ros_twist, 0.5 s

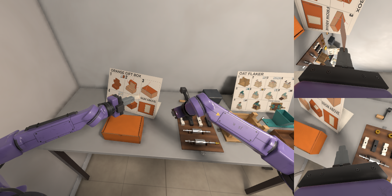R 573 -27 203, 45 36 -82, 63 -77 0, 0. L 559 208 270, 84 -50 -19, 26 8 96, 0. Base. Camera 132 20 683, 73 17 -66, 23 -97 0

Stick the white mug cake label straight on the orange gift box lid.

right_twist: {linear: {x: 0.000, y: 0.002, z: 0.000}, angular: {x: 0.00, y: 0.00, z: 0.00}}
right_gripper: {position: 0.000}
left_twist: {linear: {x: 0.000, y: 0.000, z: 0.000}, angular: {x: 0.00, y: 0.00, z: 0.00}}
left_gripper: {position: 0.000}
cmd_vel: {linear: {x: -0.001, y: 0.000}, angular: {z: 0.493}}
